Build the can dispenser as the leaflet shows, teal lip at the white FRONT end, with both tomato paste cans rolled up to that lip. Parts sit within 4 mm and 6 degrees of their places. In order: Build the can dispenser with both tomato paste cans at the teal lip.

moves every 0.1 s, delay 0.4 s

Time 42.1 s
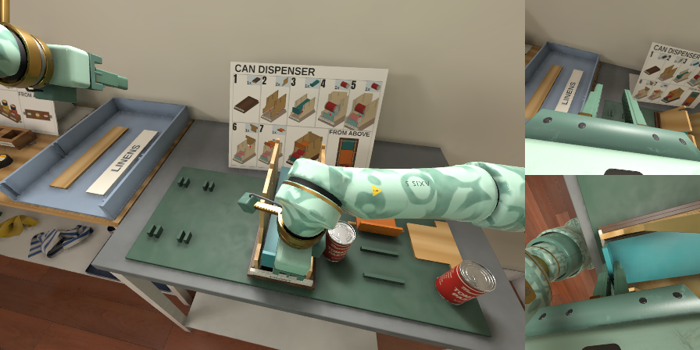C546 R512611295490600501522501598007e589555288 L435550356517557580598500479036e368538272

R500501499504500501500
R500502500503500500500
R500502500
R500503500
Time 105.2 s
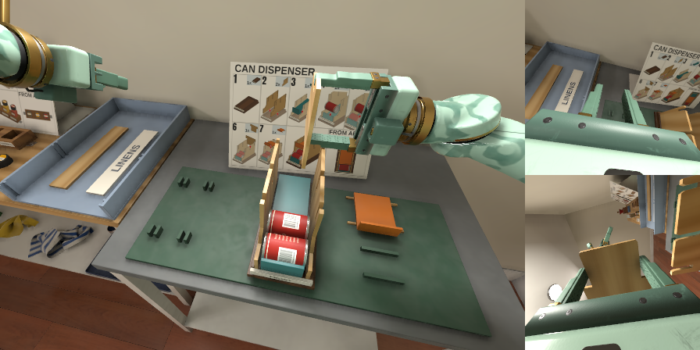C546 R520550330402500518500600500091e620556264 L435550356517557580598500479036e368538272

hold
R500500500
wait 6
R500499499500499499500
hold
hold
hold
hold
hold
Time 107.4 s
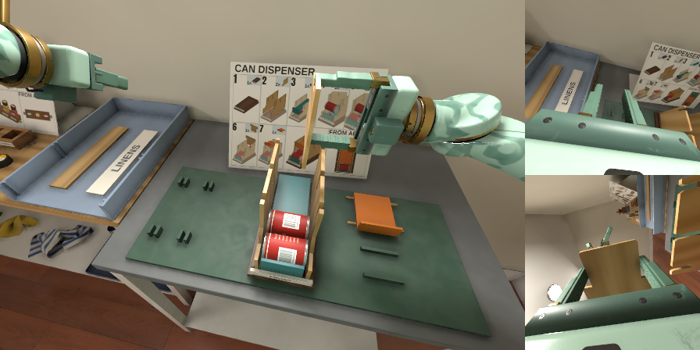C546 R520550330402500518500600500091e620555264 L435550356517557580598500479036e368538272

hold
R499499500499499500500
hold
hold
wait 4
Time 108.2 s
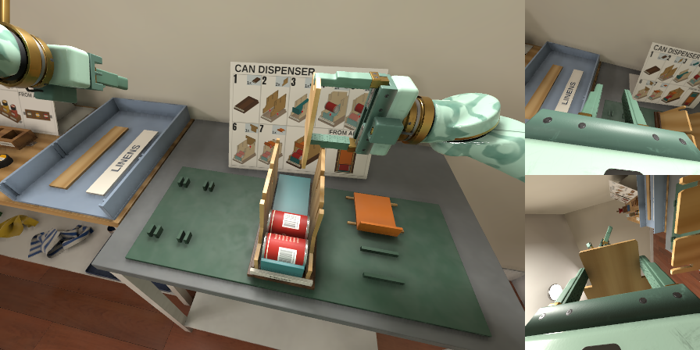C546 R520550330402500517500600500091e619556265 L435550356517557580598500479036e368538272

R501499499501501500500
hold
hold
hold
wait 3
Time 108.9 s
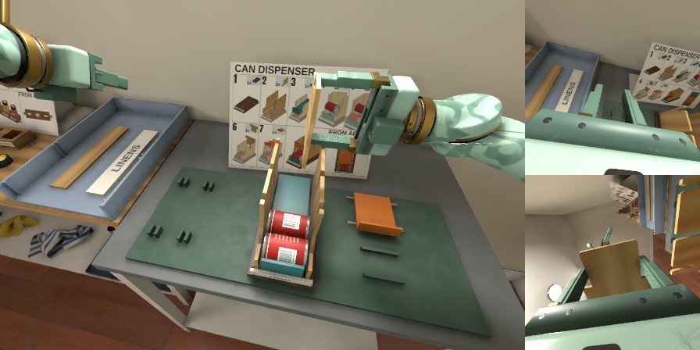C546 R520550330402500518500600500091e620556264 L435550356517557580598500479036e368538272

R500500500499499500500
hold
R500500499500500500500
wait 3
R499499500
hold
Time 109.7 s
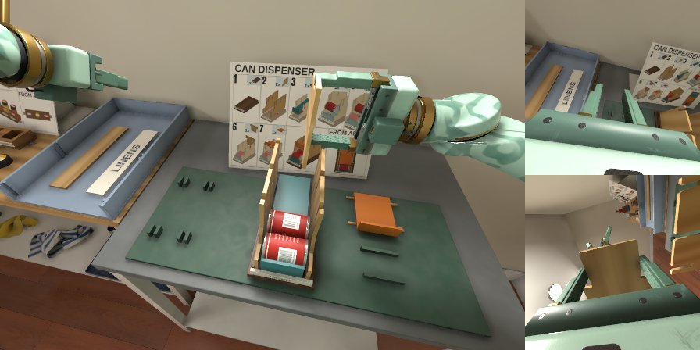C546 R520550330402500518500600500091e620556264 L435550356517557580598500479036e368538272

hold
hold
hold
hold
hold
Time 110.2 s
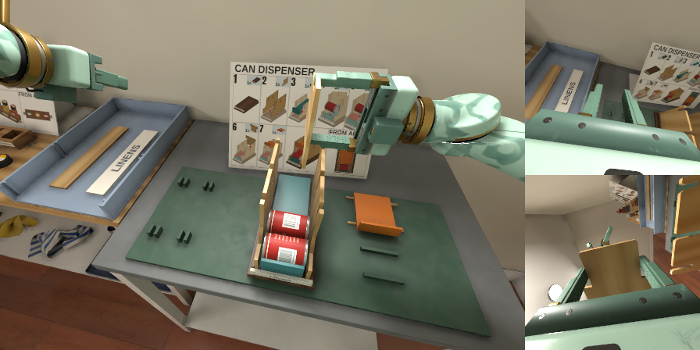C546 R520550330402500518500600500091e620556264 L435550356517557580598500479036e368538272

hold
hold
hold
hold
hold
hold
hold
R501499499
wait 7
R500500500
hold
hold
hold
hold
hold
R499499499501501500500
hold
hold
hold
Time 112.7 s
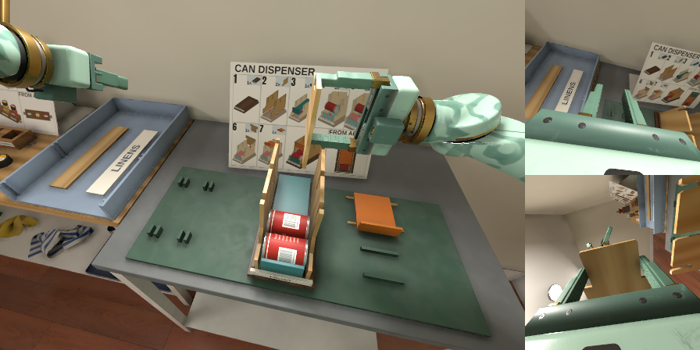C546 R521550330402500518500600500091e620556264 L435550356517557580598500479036e368538272

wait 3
R500500499499499500500
hold
R500499500
hold
hold
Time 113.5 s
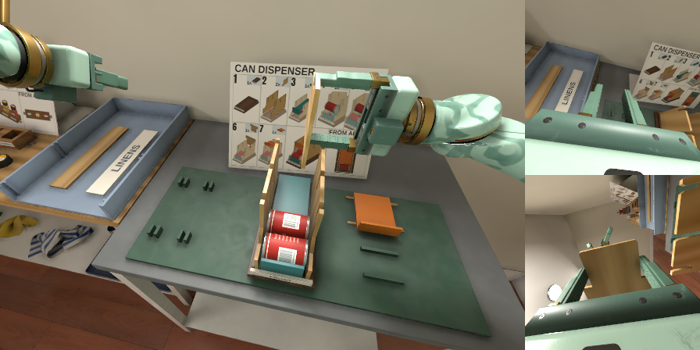C546 R520550330402500519500600501091e620556264 L435550356517557580598500479036e368538272

hold
hold
R500500499
hold
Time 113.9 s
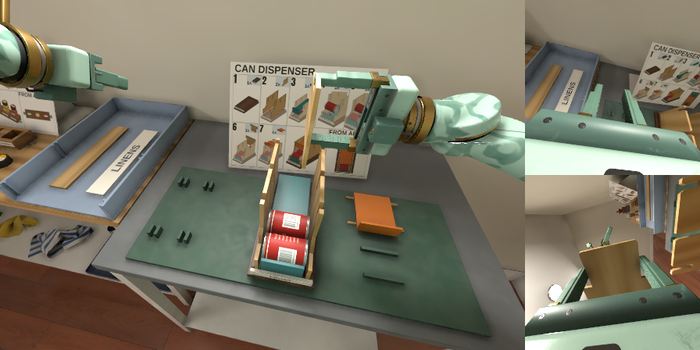C546 R520550330402500518500600500091e620555264 L435550356517557580598500479036e368538272

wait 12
R500499499500500501500
hold
hold
hold
hold
hold
hold
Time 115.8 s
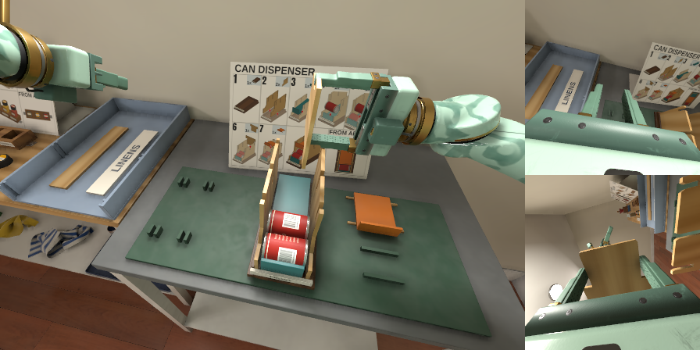C546 R520550330402499518499600500091e620556264 L435550356517557580598500479036e368538272

R500499500501501500500
R501500500501501499500
hold
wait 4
R499499499500499500500
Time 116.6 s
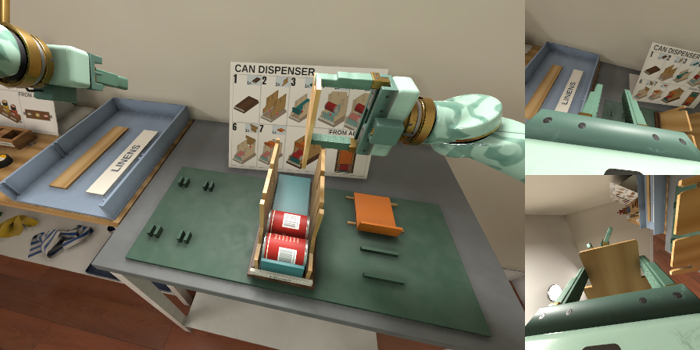C546 R521550330402500519500600501091e620556264 L435550356517557580598500479036e368538272

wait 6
R500499500499500501500
hold
hold
hold
hold
hold
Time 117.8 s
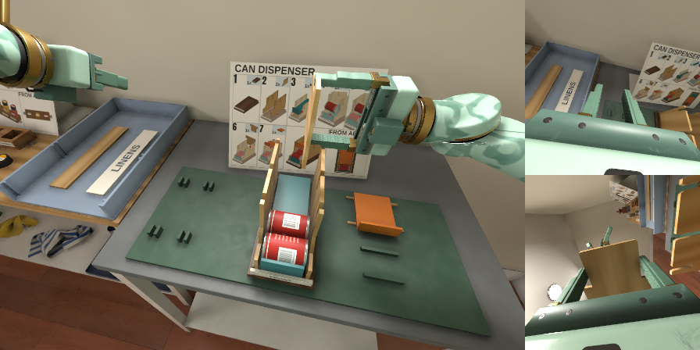C546 R520550330402500518500600500091e620556264 L435550356517557580598500479036e368538272

hold
hold
R500499499500500499500
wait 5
R500500499501500500500
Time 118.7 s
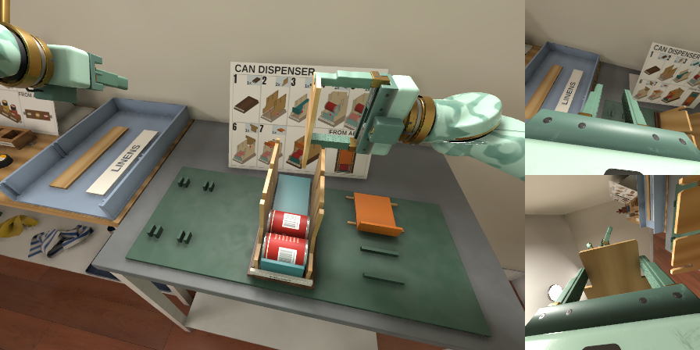C546 R520550330402500518500600500091e620555264 L435550356517557580598500479036e368538272

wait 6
R500499500
R500499500500501501500
hold
hold
hold
hold
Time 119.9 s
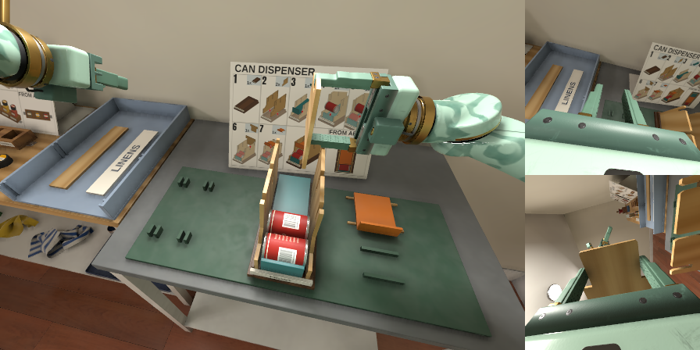C546 R520550330402500518500600500091e620555264 L435550356517557580598500479036e368538272

hold
R500500499499499500500
R500500499499499499500
hold
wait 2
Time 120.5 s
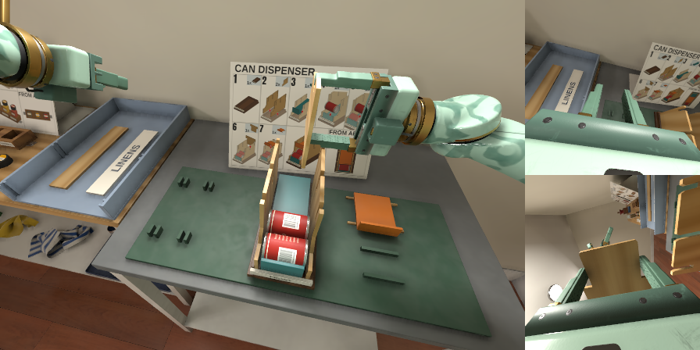C546 R520550330402499519499600500091e620556264 L435550356517557580598500479036e368538272

hold
hold
hold
R500499500500500501500
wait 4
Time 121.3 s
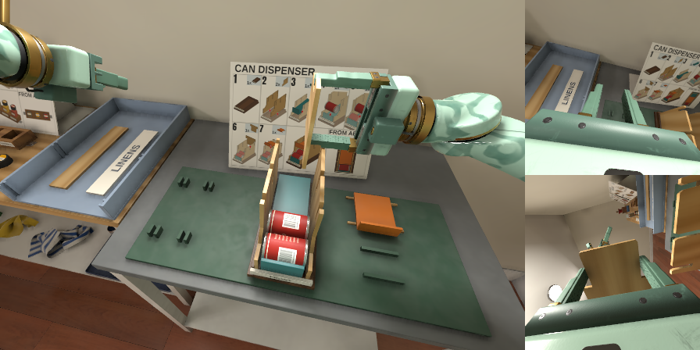C546 R520550330402500518500600499091e620555264 L435550356517557580598500479036e368538272

hold
R500500499501500500500
hold
hold
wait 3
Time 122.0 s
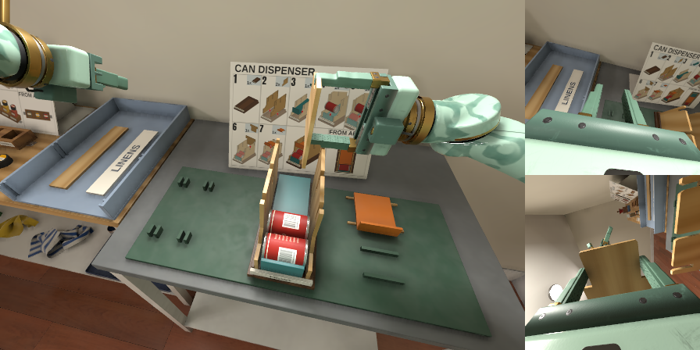C546 R520550330402500518500600500091e619556264 L435550356517557580598500479036e368538272

hold
hold
R500499499500500499500
hold
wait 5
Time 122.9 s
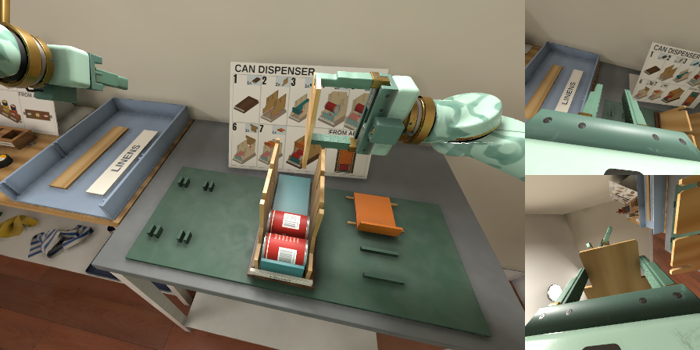C546 R520550330402500518500600500091e620555264 L435550356517557580598500479036e368538272

R499499500500500501500
hold
hold
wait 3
R501500499
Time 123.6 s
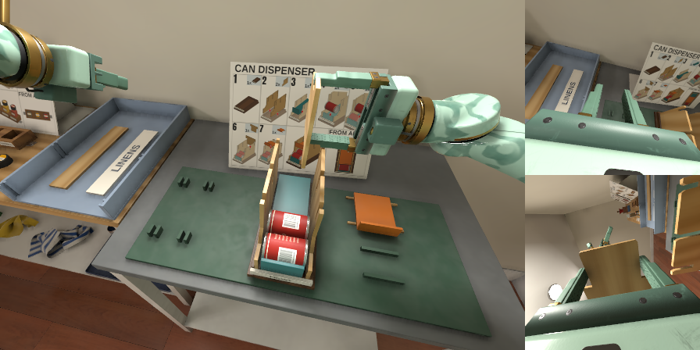C546 R520550330402500518500600500091e619556264 L435550356517557580598500479036e368538272

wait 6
R500499499500501500500
R499499499
hold
hold
hold
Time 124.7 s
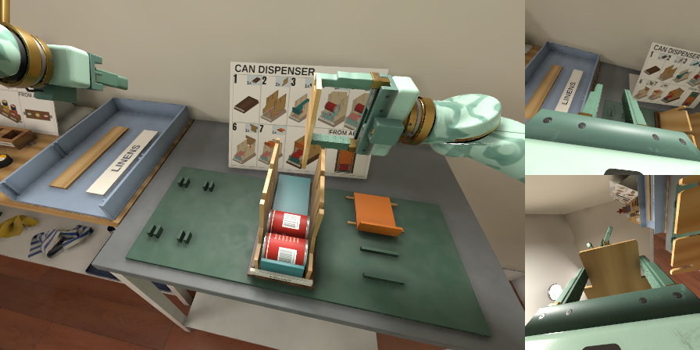C546 R520550330402500518500600500091e620556264 L435550356517557580598500479036e368538272

hold
hold
R500500500500499499500
hold
R500499500
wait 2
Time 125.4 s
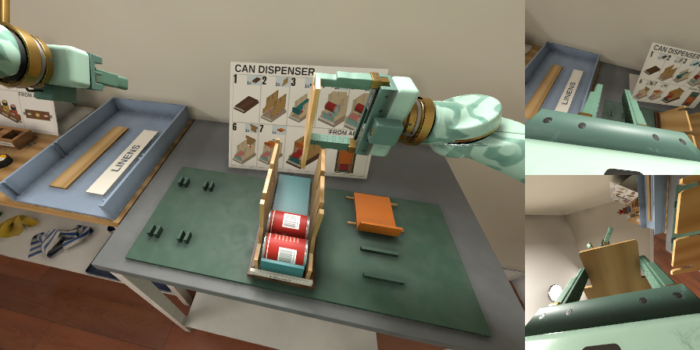C546 R520550330402500519500600500091e620556264 L435550356517557580598500479036e368538272

hold
hold
hold
R501500499500500501500
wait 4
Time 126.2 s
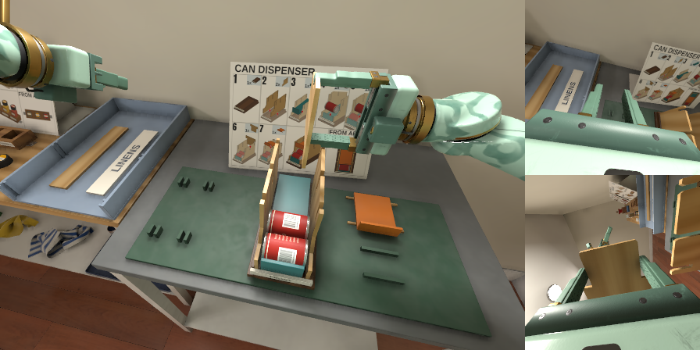C546 R520550330402501518501600500091e620555264 L435550356517557580598500479036e368538272

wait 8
R499499499500501499500
hold
hold
R500500500
hold
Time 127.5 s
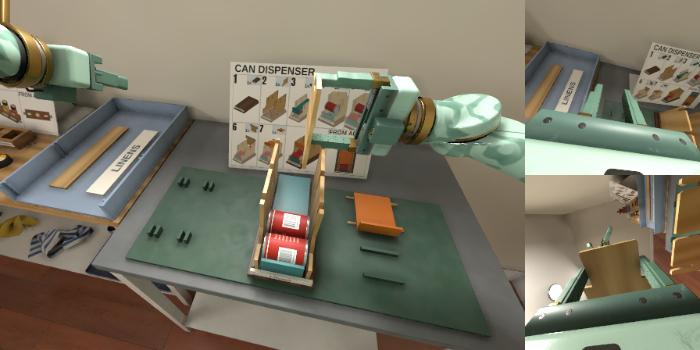C546 R521550330402500518500600500091e620556264 L435550356517557580598500479036e368538272

hold
hold
R500499499500499501500
hold
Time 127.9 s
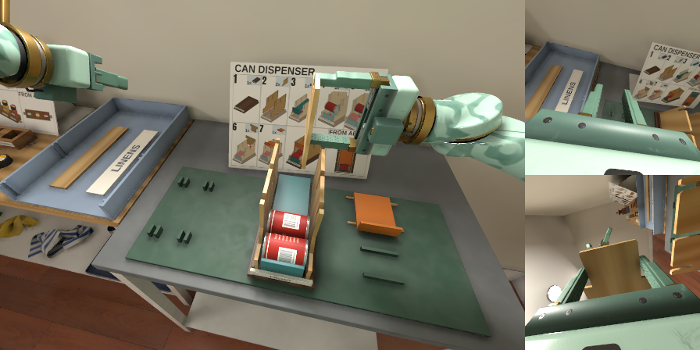C546 R520550330402501519501600500091e620555264 L435550356517557580598500479036e368538272

hold
hold
hold
hold
hold
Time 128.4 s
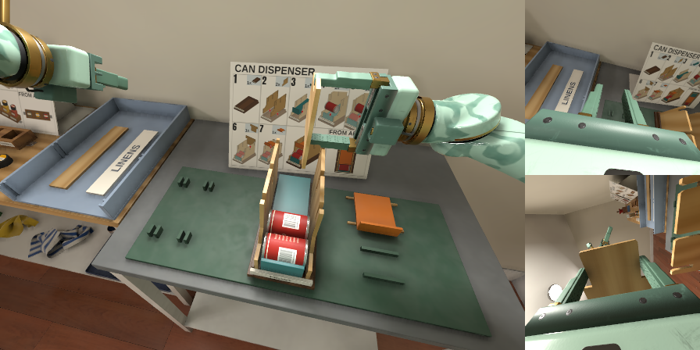C546 R520550330402500518500600500091e620556264 L435550356517557580598500479036e368538272

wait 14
R500500500500500499500
hold
hold
hold
R500499499
hold
hold
hold
hold
R500499499500500501500
hold
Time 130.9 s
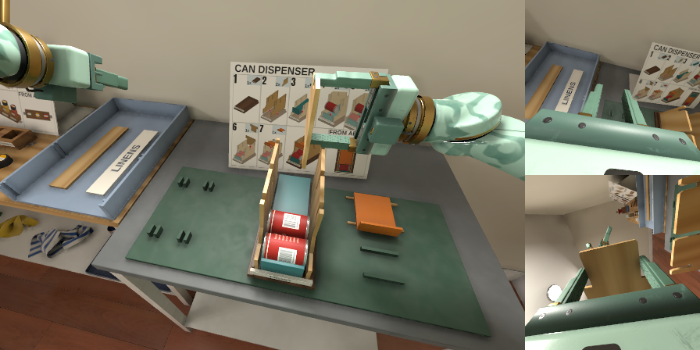C546 R520550330402501518501600500091e620555264 L435550356517557580598500479036e368538272

hold
hold
R500500500
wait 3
R500499499
hold
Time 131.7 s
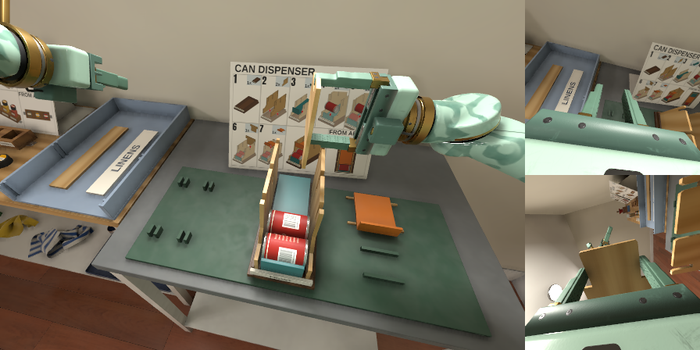C546 R520550330402500518500600500091e620556264 L435550356517557580598500479036e368538272

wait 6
R500499499501500500500
hold
hold
hold
hold
hold
R500500500499500500500
hold
hold
hold
hold
hold
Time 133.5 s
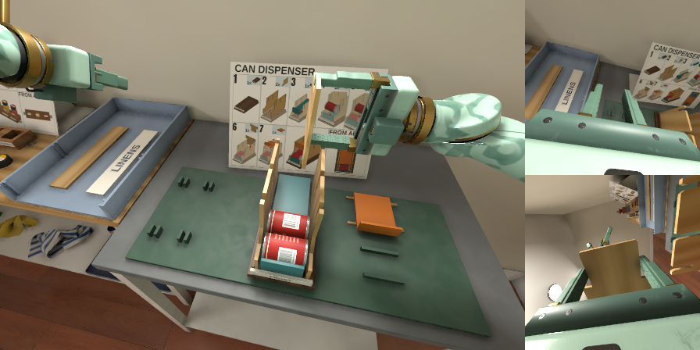C546 R520550330402500518500600500091e620556264 L435550356517557580598500479036e368538272

hold
R500500499
hold
hold
hold
hold
hold
hold
hold
hold
R500499499
hold
hold
R500499500
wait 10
R500500499501500500500
hold
hold
hold
hold
hold
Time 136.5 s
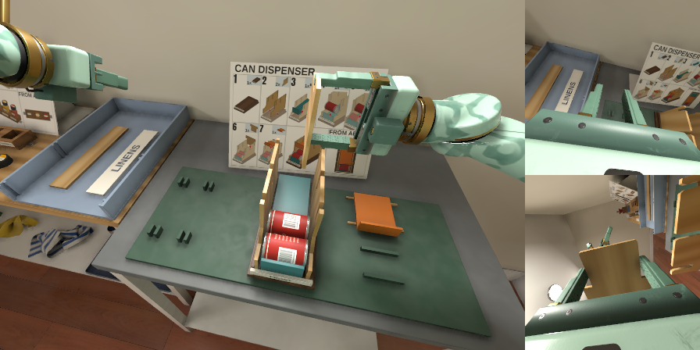C546 R520550330402500518500600500091e620556264 L435550356517557580598500479036e368538272

hold
R500499500
R500499500499500500500
hold
hold
hold
hold
hold
R500499499
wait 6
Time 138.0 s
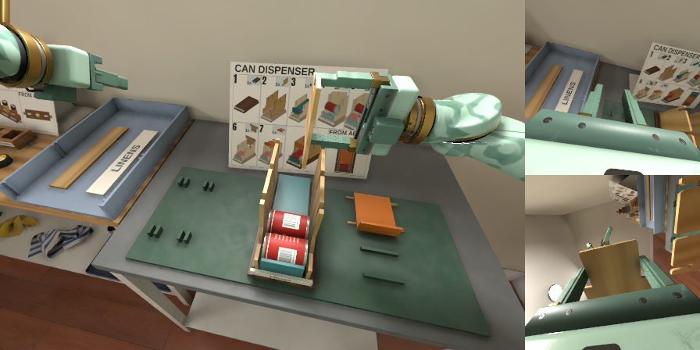C546 R520550330402500518500600500091e620556264 L435550356517557580598500479036e368538272

hold
R500499500501500500500
hold
hold
R500500499
hold
hold
hold
hold
R500499500499500500500
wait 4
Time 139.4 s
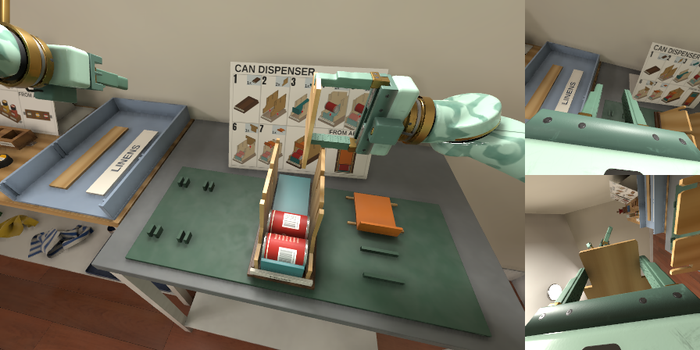C546 R520550330402500518500600501091e620556264 L435550356517557580598500479036e368538272

hold
R500500499
hold
R500500499
hold
hold
hold
hold
R500499499501500500500
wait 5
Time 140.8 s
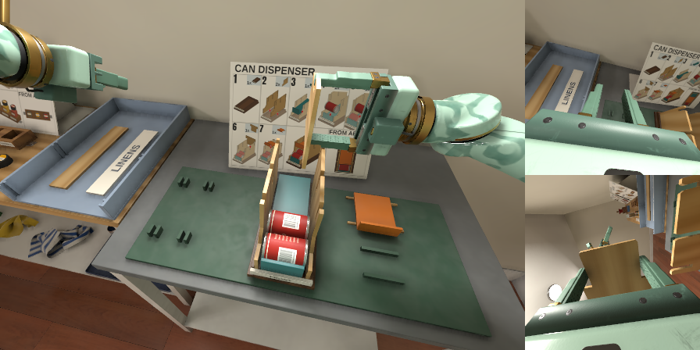C546 R520550330402500518500600500091e620556264 L435550356517557580598500479036e368538272

hold
hold
R500499500499500501500
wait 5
R499500499
R499500499501500499500
hold
hold
hold
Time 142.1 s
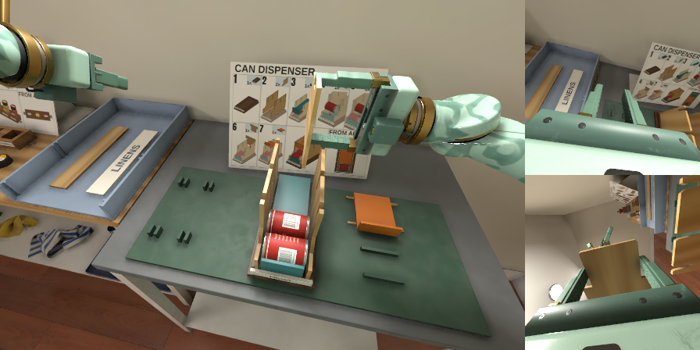C546 R520550330402499518499600500091e619556264 L435550356517557580598500479036e368538272

hold
hold
hold
R501499499
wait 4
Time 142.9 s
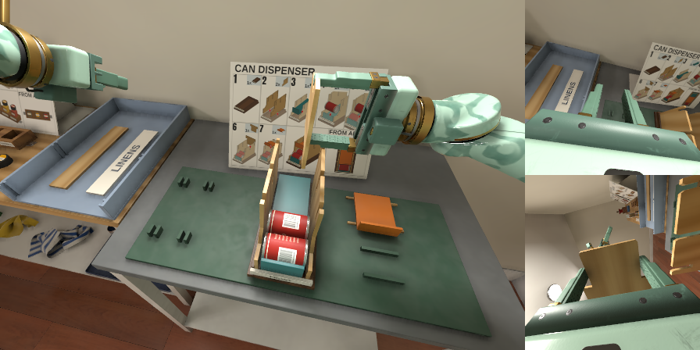C546 R520550330402500518500600500091e619556264 L435550356517557580598500479036e368538272

hold
R500500500499500501500
hold
hold
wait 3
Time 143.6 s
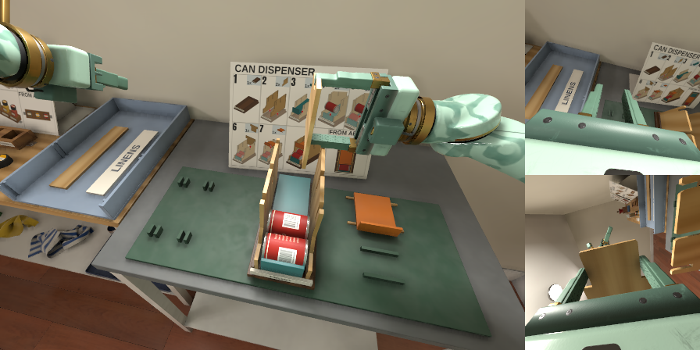C546 R520550330402500518500600500091e620556264 L435550356517557580598500479036e368538272

hold
hold
R500499500501500499500
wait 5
R499499499
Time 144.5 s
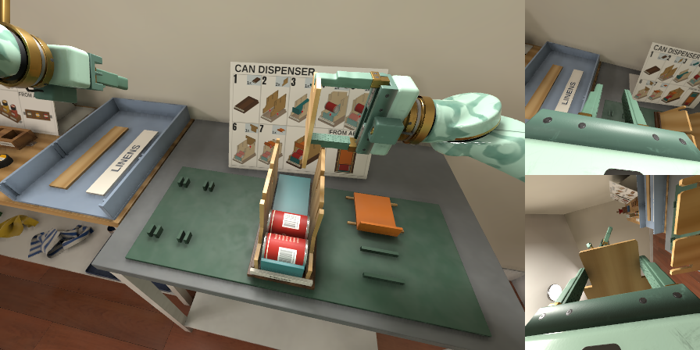C546 R520550330402500518500600500091e619556264 L435550356517557580598500479036e368538272

hold
R500499498499500501500
hold
R500500499500500500500
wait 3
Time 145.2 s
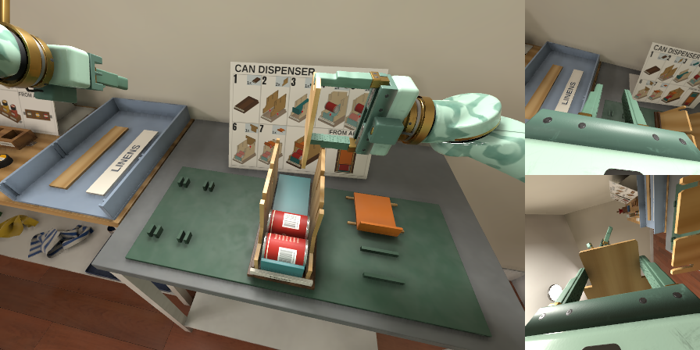C546 R520550330402500518500600499091e620556264 L435550356517557580598500479036e368538272

R500499500
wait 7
R501500499501500500500
hold
hold
hold
hold
hold
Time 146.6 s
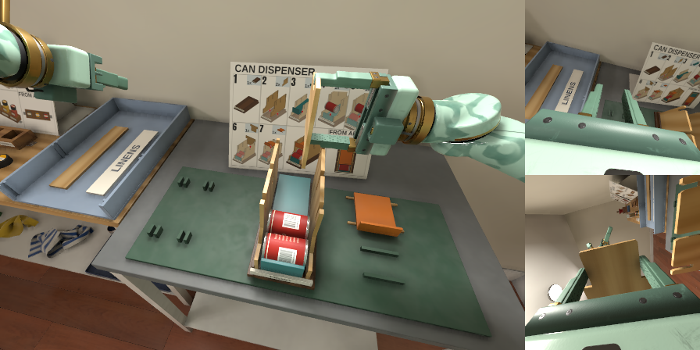C546 R520550330402500518500600500091e620556264 L435550356517557580598500479036e368538272

R500499500499500500500
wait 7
R499499499
hold
hold
hold
hold
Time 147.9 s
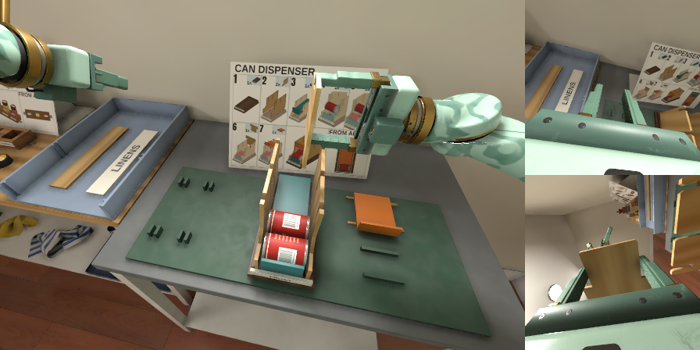C546 R520550330402500518500600500091e620556264 L435550356517557580598500479036e368538272

hold
R501500499
hold
hold
R500500500
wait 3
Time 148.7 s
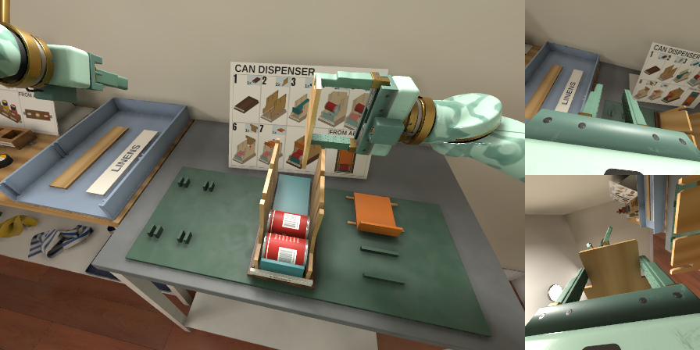C546 R520550330402500518500600500091e620556264 L435550356517557580598500479036e368538272

R500499499
R500499499501500500500
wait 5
R499499500
R499499500499500500500
hold
R500499499
hold
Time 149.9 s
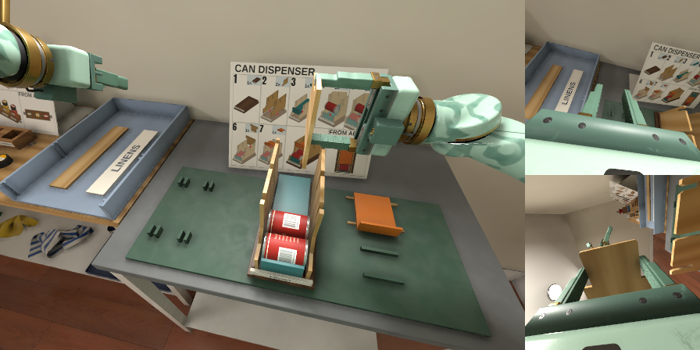C546 R520550330402500518500600501091e620556264 L435550356517557580598500479036e368538272

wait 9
R500504499494500501500
R500508499486500503500 L501500499
R500512498478500504500 L509500497497500501500
R500515498472500505500 L520500494494500501500
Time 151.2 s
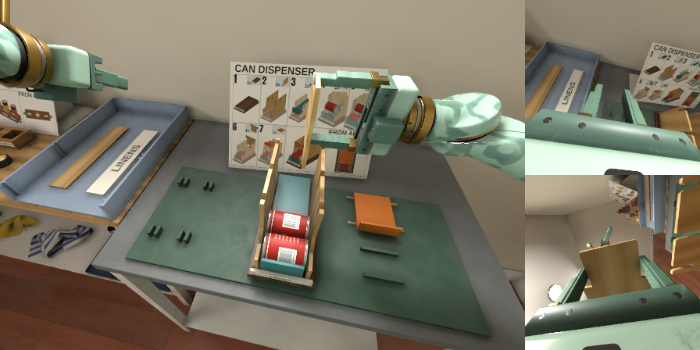C546 R520550330402500518500600500091e619556264 L435550356517557580598500479036e368538272

R501516498469500505500 L534501491490500502500
R501516498468500505500 L545502487486500502500
R500515497468500505500 L554502484483500503500
R500515497469500505500e501499499 L559501483482499504500e547472553
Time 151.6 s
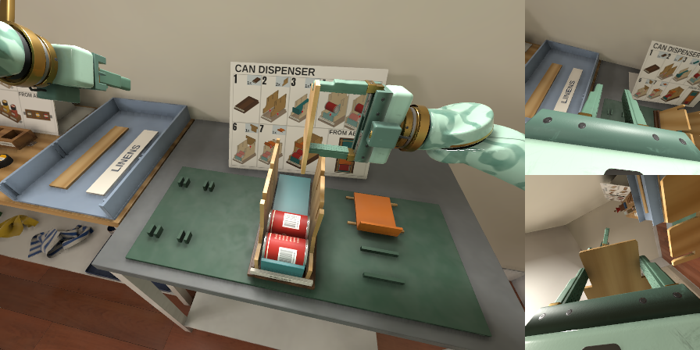C546 R520554330402500518495597476091e620556264 L438550355517560578598500479036e369538274

R500515497469500505500e500496501 L561501482481499504500
R500515498468499505500e500495502 L561501481481500503500
R499516498468499505500e499497502 L560501480481500503500
R499516498469500505500e499499501 L560500480481500503500
